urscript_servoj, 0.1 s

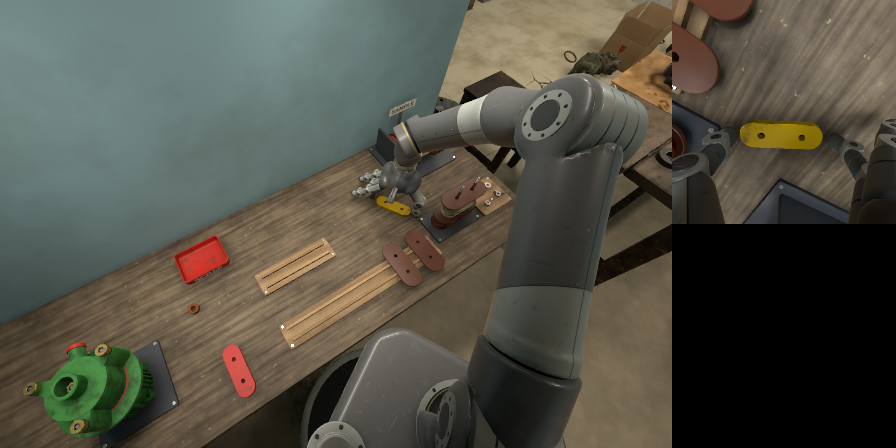R joints -10 54 28 94 -47 47 -49, 566 298 24, 0 1 -100, -2 100 1, 122, tips 0 -74 176, 30 123 159, 0 72 178, -30 125 157. Torso joints 794. Base. Head 29 60. Camera -1 189 846, 44 24 -87, 49 -87 0
servoj([-0.1778, 0.9497, 0.4826, 1.6320, -0.8174, 0.8271, -0.8564])
rq_move(50)
set_thumb([0.000, -0.074, 0.176])
set_index([0.030, 0.123, 0.159])
set_middle([0.000, 0.072, 0.178])
set_ring([-0.030, 0.125, 0.157])
set_torso([0.794])
set_base([0.000, 0.000, 0.0000])
set_head([0.5070, 1.0489])

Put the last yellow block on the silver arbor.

servoj([-0.1870, 0.9560, 0.4749, 1.6284, -0.8227, 0.8217, -0.8470])
set_thumb([0.000, -0.075, 0.176])
set_index([0.030, 0.125, 0.156])
set_base([0.000, 0.000, 0.0001])
